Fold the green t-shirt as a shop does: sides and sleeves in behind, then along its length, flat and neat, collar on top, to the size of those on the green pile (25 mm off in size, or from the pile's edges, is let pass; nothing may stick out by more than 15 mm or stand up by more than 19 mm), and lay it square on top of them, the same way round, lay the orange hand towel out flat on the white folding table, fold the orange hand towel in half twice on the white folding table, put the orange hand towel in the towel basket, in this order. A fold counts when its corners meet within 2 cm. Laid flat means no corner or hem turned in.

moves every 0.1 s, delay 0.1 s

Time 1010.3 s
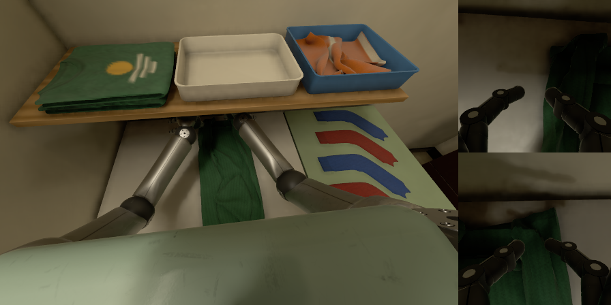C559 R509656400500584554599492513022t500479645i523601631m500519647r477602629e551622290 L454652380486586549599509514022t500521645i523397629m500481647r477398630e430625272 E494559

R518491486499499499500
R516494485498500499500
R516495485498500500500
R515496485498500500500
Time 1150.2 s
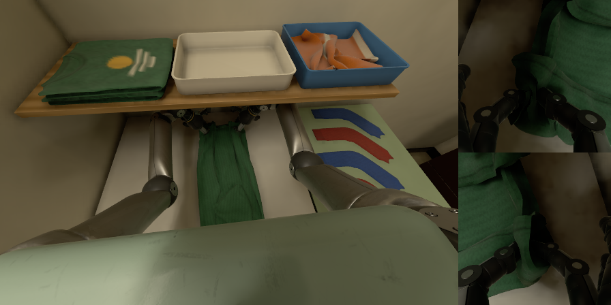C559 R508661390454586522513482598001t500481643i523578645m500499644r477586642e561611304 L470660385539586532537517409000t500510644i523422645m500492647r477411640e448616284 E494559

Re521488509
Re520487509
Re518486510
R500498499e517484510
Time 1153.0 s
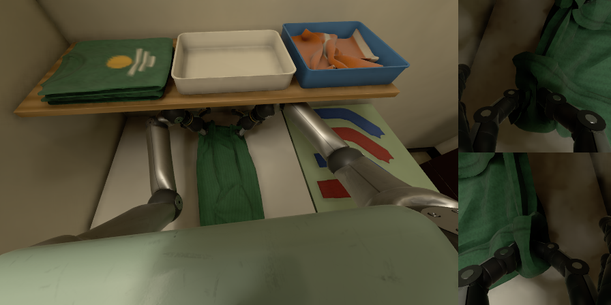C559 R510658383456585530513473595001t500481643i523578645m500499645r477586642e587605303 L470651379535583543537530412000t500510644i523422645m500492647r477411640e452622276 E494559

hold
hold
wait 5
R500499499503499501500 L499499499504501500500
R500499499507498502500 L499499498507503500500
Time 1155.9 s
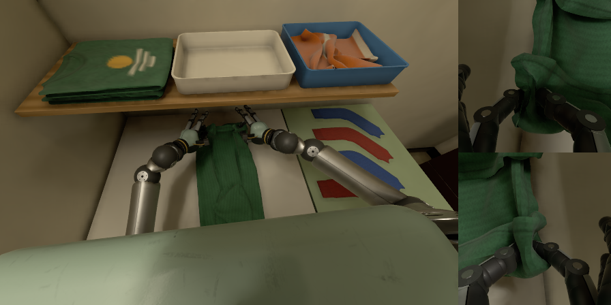C559 R513634363439543567499415553000t500482642i523578645m500499645r477586642e617608267 L473634358541543580512585449000t500510644i523422645m500492647r477411640e435636229 E494559

R501490490504499500500 L500491490504501501500
R500496496
hold
hold
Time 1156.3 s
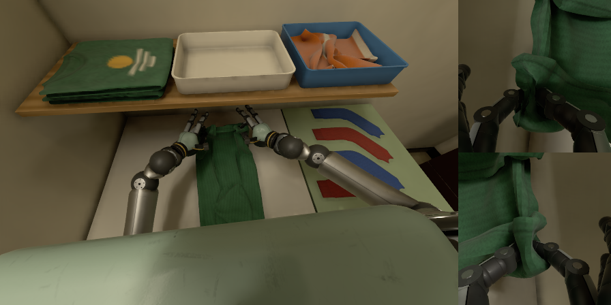C559 R513630359438539568498413549000t500482642i523578645m500499645r477586642e619607264 L473630354542539582510588453000t500509643i523422645m500492647r477411640e435635225 E494559

hold
hold
L499499498
L499500498
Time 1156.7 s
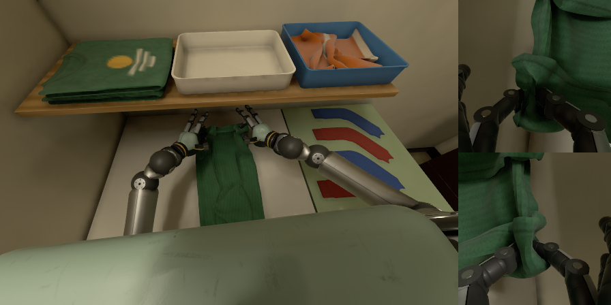C559 R513630359438539568498413549000t500482642i523578645m500499645r477586642e619607264 L473630354542539582510588453000t500509643i523422645m500492647r477411640e435635225 E494559

L499500498
hold
hold
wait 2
R499499500 L499499500 B499500500
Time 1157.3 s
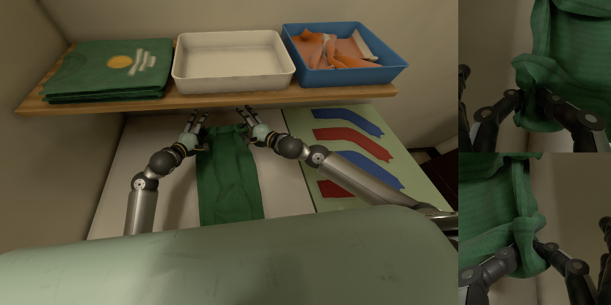C559 R513630359438539568498413549000t500482642i523578645m500499645r477586642e619607264 L473631354542539582510588453000t500509643i523422645m500492647r477411640e435635224 E494559

R499499501 L499499501 B498500500
R499499502 L499499502 B497500500
R499499502 L499499503 B496500500
R499499504 L499499504 B495500500
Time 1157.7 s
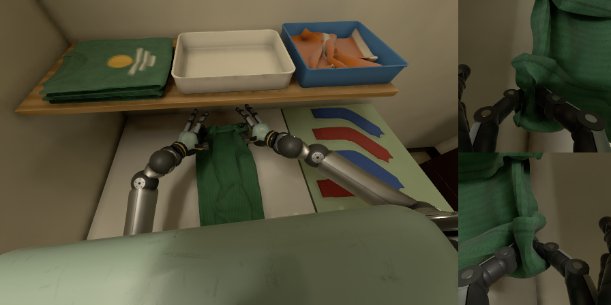C559 R513630360438539568498413549000t500482642i523578645m500499645r477586642e619607264 L473631355542539582510588453000t500509643i523422645m500492647r477411640e434635225 E494559

R499499505 L499499504 B494500500
R499499506 L499499506 B494500500
R499499506 L498499507 B493500500
R498499508 L498499508 B492500500
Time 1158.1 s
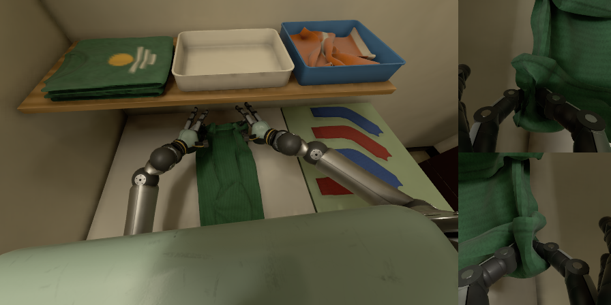C559 R513630363438539568498413549000t500482642i523578645m500499645r477586642e617608266 L472631358542539582510588453000t500509643i523422645m500492647r477411640e434636229 E494559

R498499508 L498499508 B491500500
R498499509e497500509 L498499509 B490500500
R499499510 L498499509 B489500500
R499499511 L498498510 B488500500
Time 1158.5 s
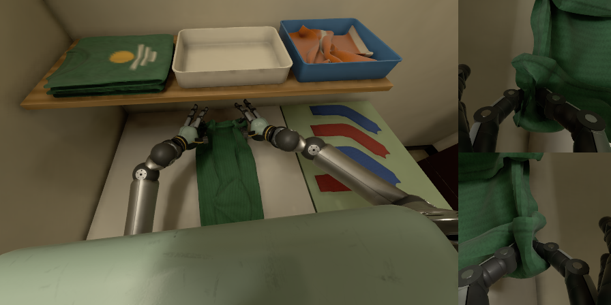C559 R512630367438539568498413549000t500482642i523578645m500499645r477586642e616608269 L472631362542539582510588453000t500509643i523422645m500492647r477411640e434636232 E494559

R498499511 L498499511 B487500500
R498499512 L498500512 B487500500
R497498512 L498499512 B487500500
R498499513 L498499514 B486500500
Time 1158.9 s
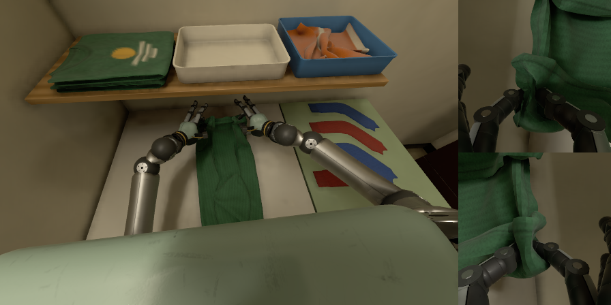C559 R512630374438539568498413549000t500482642i523578645m500499645r477586642e613609273 L471630368542539582510588453000t500509643i523422645m500492647r477411640e433635238 E494559

R498499514 L498499515 B485500500
R498498514 L498498514 B484500501
R498499514 L498499513 B484500501
R497499514 L497499514 B484500500
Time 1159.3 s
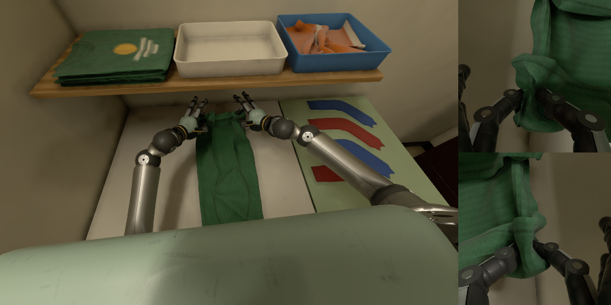C559 R511630379438539568498413549000t500482642i523578645m500499645r477586642e611609277 L471630374542539582510588453000t500509643i523422645m500492647r477411640e433635244 E494559

R497499516 L497499516 B484500500
R498499516 L497499516 B484500500
R498499516 L498499516 B483500500
R498498516 L498499516 B482500500
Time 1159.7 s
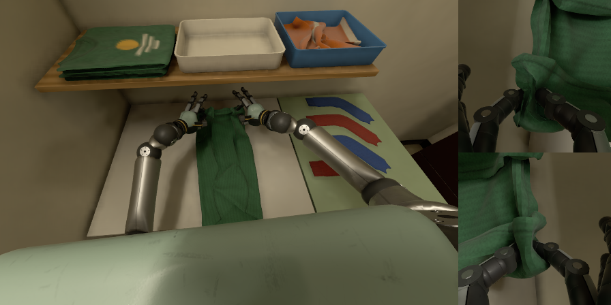C559 R510631387438539568498413549000t500482642i523578645m500499645r477586642e606610282 L470631382542539582510588453000t500509643i523422645m500492647r477411640e433633251 E494559

R498497516 L498498516 B482500500
R497499515 L497498515 B483500500
R497499516 L497499516 B483500500
R498499517 L497500517 B483499500
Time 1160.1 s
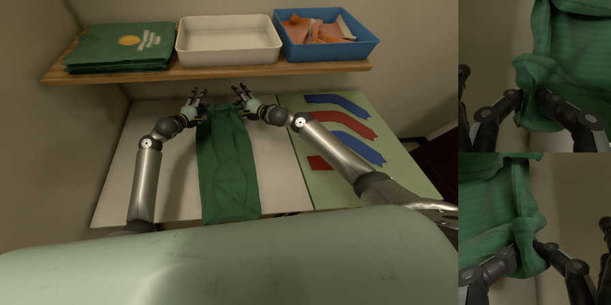C559 R509631394438539568498413549000t500482642i523578645m500499645r477586642e603610287 L469630389542539582510588453000t500509643i523422645m500492647r477411640e432631258 E494559

R498499517 L498499516 B483499500
R498499515 L498498515 B483500500
R498499514 L497498516 B483500500
R497498515 L496499515 B484500501
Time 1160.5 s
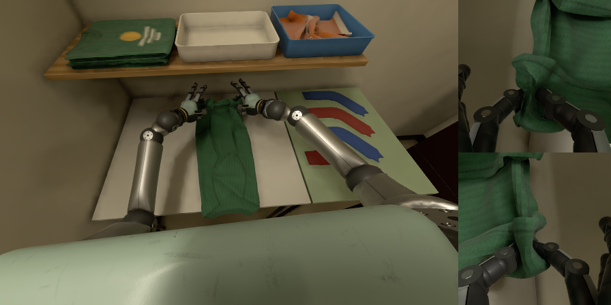C559 R508631401438539568498413549000t500482642i523578645m500499645r477586642e599609292 L468630396542539582510588453000t500509643i523422645m500492647r477411640e432629264 E494559

R497498515 L497499515 B484500501
R497499515 L498499515 B484500500
R498500514 L498499514 B485500500
R499498514 L498498513 B485500500
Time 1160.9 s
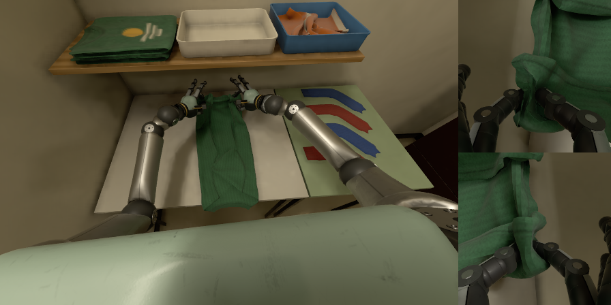C559 R507630409438539568498413549000t500482642i523578645m500499645r477586642e594607296 L467630404542539582510588453000t500509643i523422645m500492647r477411640e432625271 E494559

R498498513 L498499513 B486500500
R498498513 L498500513 B486500500
R498499511 L498498512 B487500500
R498499511 L498499511 B487500500
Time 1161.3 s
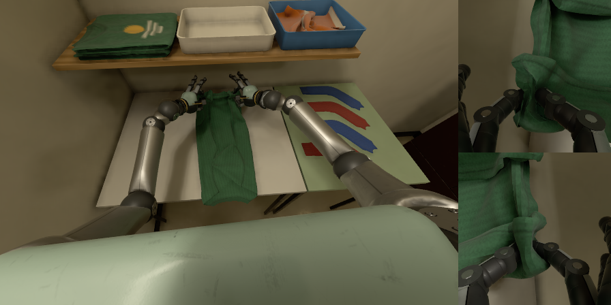C559 R507630415438539568498413549000t500482642i523578645m500499645r477586642e590606301 L467631410542539582510588453000t500509643i523422645m500492647r477411640e432622276 E494559

R499499510 L498498510 B488500500
R499498510 L498499509 B489500500
R499498509 L498498509 B490500500
R498499509 L498499508 B491500500
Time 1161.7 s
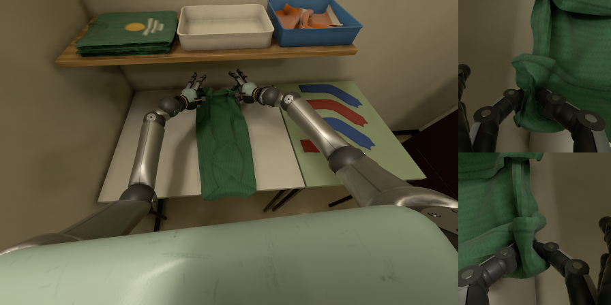C559 R506630420438539568498413549000t500482642i523578645m500499645r477586642e587604304 L466631415542539582510588453000t500509643i523422645m500492647r477411640e432620280 E494559

R498499507 L499499507 B491500500
R499499506 L499499506 B492500500
R499499505 L499499505 B493500500
R499498504 L499498505 B495500500
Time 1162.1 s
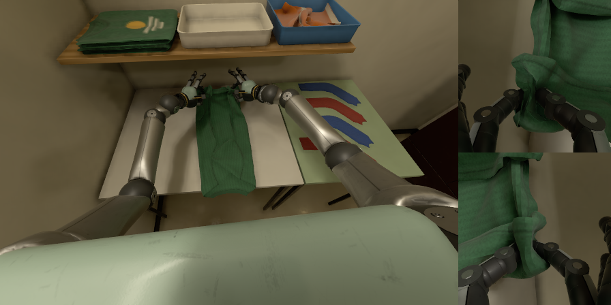C559 R506630423438539568498413549000t500482642i523578645m500499645r477586642e585603306 L466630418542539582510588453000t500509643i523422645m500492647r477411640e432618283 E494559

R499499504 L499499504 B495500500
R500499503 L499499503 B496500500
R499499501 B497500500
L500498500
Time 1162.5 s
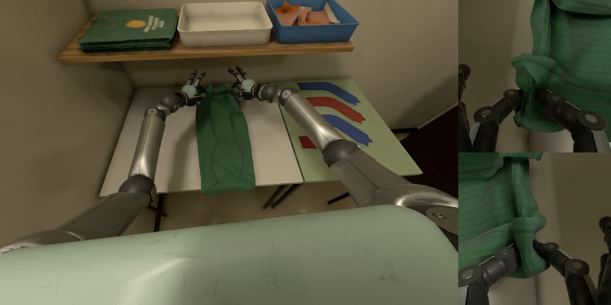C559 R506630425438539568498413549000t500482642i523578645m500499645r477586642e583602307 L465630420542539582510588453000t500509643i523422645m500492647r477411640e432616284 E494559

R499499500 B499500500
R500499500
hold
hold
hold
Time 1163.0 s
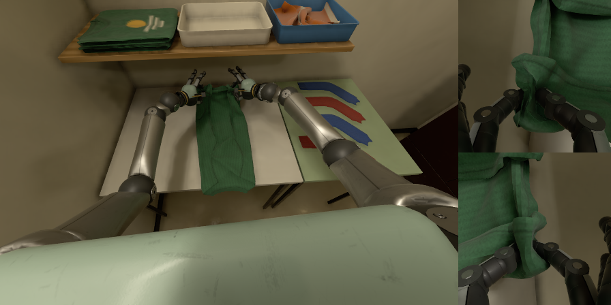C559 R506630425438539568498413549000t500482642i523578645m500499645r477586642e583602307 L465630420542539582510588453000t500509643i523422645m500492647r477411640e432616285 E494559

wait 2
R501494492502500500500 L501494492502500500500
R502489485504499500500 L502489485504501501500
R503487481506499500500 L502487481505501501500
R503487481506499500500 L503486481506501501500
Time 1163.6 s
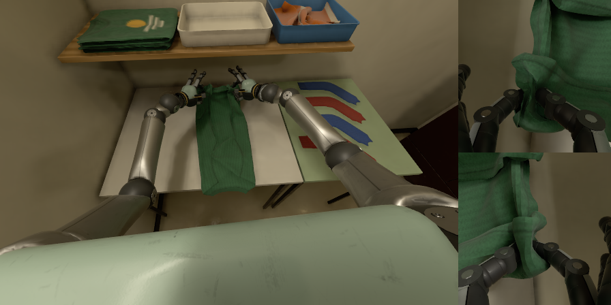C559 R506628422438538569498411546000t500482642i523578645m500499645r477586642e586603305 L466629417542537583509589455000t500509643i523422645m500492647r477411640e432618281 E494559

R503488480506499501500 L503487481506502501500
R502486480506499501500 L502487480506502501500
R502486479506499500500 L502486479506501500500
R502484477507499500500 L502485477506501500500
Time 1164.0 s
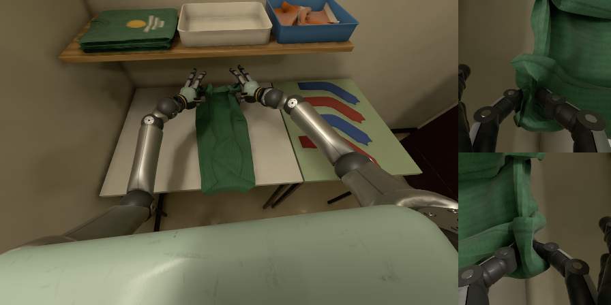C559 R507623414437531571498408539000t500482642i523578645m500499645r477586642e592607298 L467623409543531585507593463000t500509643i523422645m500492647r477411640e431623274 E494559

R502485476508499500500 L502484476508501501500
R502484475509499501500 L502484476509501502500
R502484475510500501500 L502485476509501502500
R502485475510500501500 L502485475510500502500
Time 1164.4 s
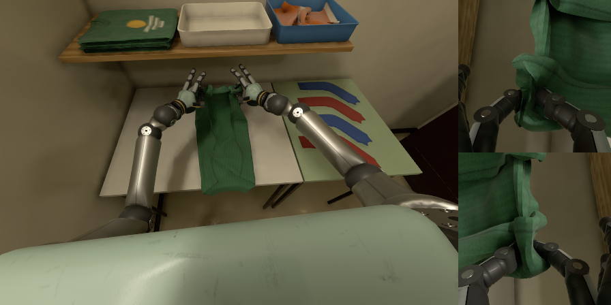C559 R508615403436521574498403526000t500482642i523578645m500499645r477586642e601610288 L468615398544521587504597475000t500509643i523422645m500492647r477411640e430629262 E494559

R501484475509500500500 L502484475509500502500
R502483475508500500500 L502483475507500501500
R502483476507500501500e513499486 L502483476506500500500
R502485476505500501500e513497488 L501485477505500500500
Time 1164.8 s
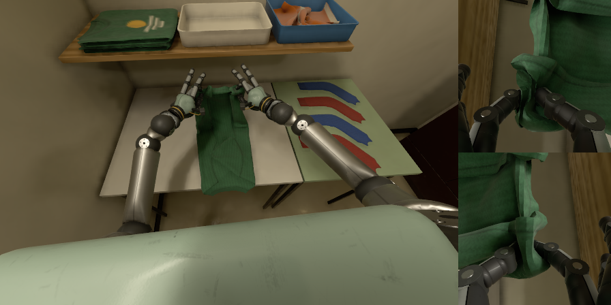C559 R509609394436513576498401515000t500482642i523578645m500500645r477586642e605611282 L469609389543513589502599485000t500509643i523422645m500492647r477411640e430632255 E494559

R501489477504500500500e510499487 L501489478504500501500
R501494478503500500500 L502494478503500501500
R502498478 L502498478
R502500478 L502499478
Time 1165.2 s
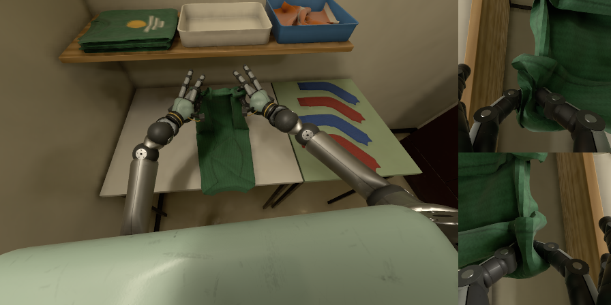C559 R510605385436508576499400509000t500482642i523578645m500500645r477586642e610610276 L470605379543508590501600491000t500509643i523422645m500492647r477411640e430634246 E494559

R501501478 L502501478
R501502480 L501502480
R501501488 L500502488
hold
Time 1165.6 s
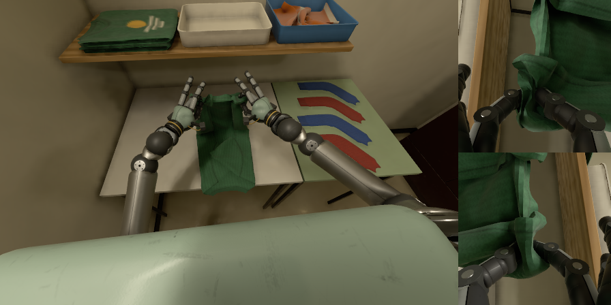C559 R511606376436507576499400509000t500482642i523578645m500500645r477586642e614610270 L471606371543508590501600491000t500509643i523422645m500492647r477411640e430635238 E494559

hold
L500499499
R499499498
hold
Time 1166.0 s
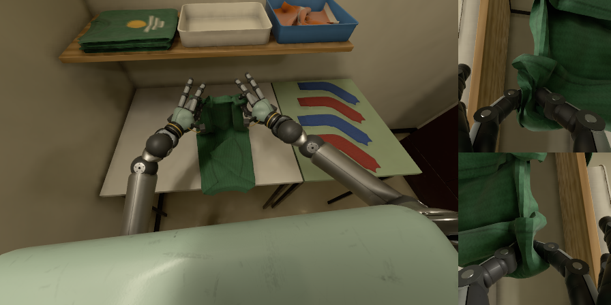C559 R511606375436507576499400509000t500482642i523578645m500500645r477586642e614610269 L471606370543508590501600491000t500509643i523422645m500492647r477411640e430635236 E494559

hold
hold
hold
hold
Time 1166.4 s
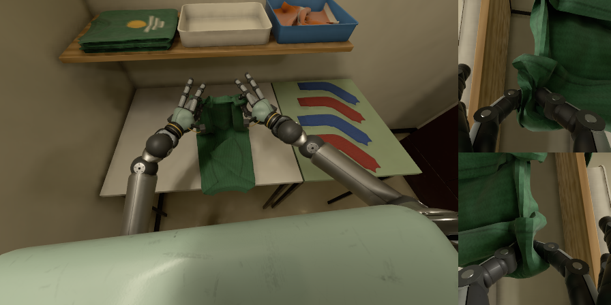C559 R511606375436507576499400509000t500482642i523578645m500500645r477586642e614610269 L471606370543507590501600491000t500509643i523422645m500492647r477411640e430635237 E494559

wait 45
R500499500
R499499501 L499499500 B499500500
R499499502 L499499502 B497500500
R499499502 L499498503 B496500500
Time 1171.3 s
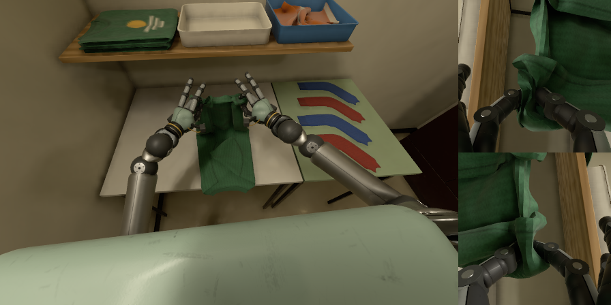C559 R511606376436507576499400509000t500482642i523578645m500500645r477586642e614610269 L471606370543508590501600491000t500509643i523422645m500492647r477411640e430635237 E494559

R499498503 L499498503 B495500500
R499499505 L499499504 B493500500
R498499506 L499500506 B492500500
R498498507 L499499507e503499510 B491500500
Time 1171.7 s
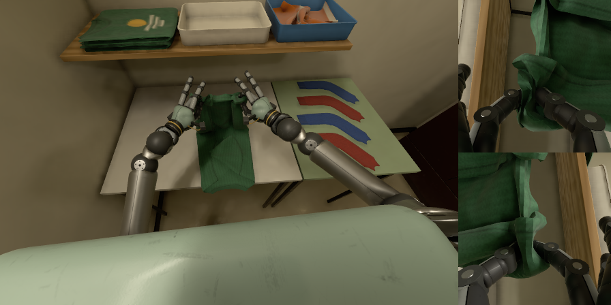C559 R511606378436507576499400509000t500482642i523578645m500500645r477586642e613610271 L471606372543508590501600491000t500509643i523422645m500492647r477411640e430635239 E494559

R498499508 L498499509e503499511 B490500500
R499499510 L497499510 B489500500
R498499510 L498499510 B489500500
R498499511 L498499511 B488500500
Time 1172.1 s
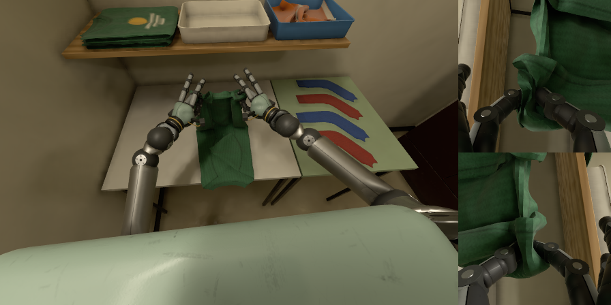C559 R510606383436507576499400509000t500482642i523578645m500500645r477586642e610611274 L470606378543507590501600491000t500509643i523422645m500492647r477411640e430634244 E494559

R498499512 L498499512 B486500500
R498499513 L498498513 B485500501
R498498513 L498499513 B485500501
R497498513 L497499514 B485500500
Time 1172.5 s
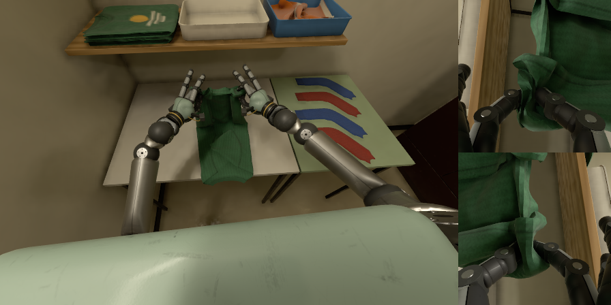C559 R509606389436507576499400509000t500482642i523578645m500500645r477586642e607611278 L469606384543507590501600491000t500509643i523422645m500492647r477411640e430633250 E494559

R498499515 L497499514 B484500500
R498499515 L498499515 B483500500
R497498515 L498499515 B483500500
R498499514 L498498514 B484500500
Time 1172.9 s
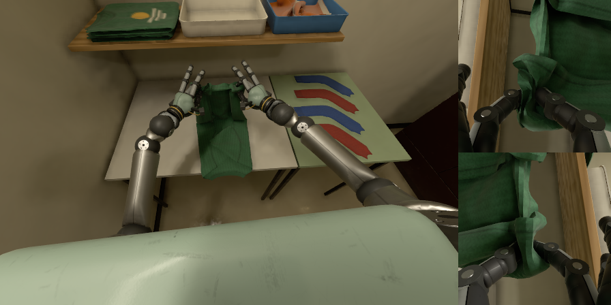C559 R509606395436507576499400509000t500482642i523578645m500500645r477586642e605611282 L469606390543507590501600491000t500509643i523422645m500492647r477411640e430632255 E494559

R498499516 L497499515 B483500500
R497499516 L497500516 B483500500
R498498515 L497499515 B483500500
R498499514 L498498514 B483499500
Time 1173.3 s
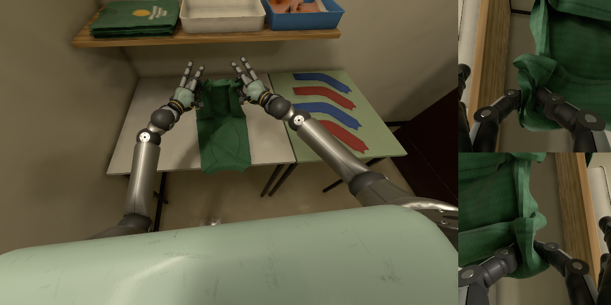C559 R508606403436507576499400509000t500482642i523578645m500500645r477586642e600611288 L468606398543507590501600491000t500509643i523422645m500492647r477411640e430629262 E494559

R498499514 L498499514 B484499500
R498499514 L498499514 B484500500
R498499514 L498499514 B485500500
R497499513 L497499514 B485500501
